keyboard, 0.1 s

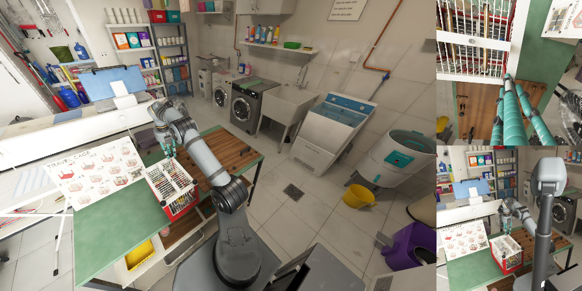R -291 635 633, 0 100 0, -100 0 -4, 31. Base. Camera 847, 0 66 75, 100 0 0

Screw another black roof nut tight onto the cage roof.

> f1 x31
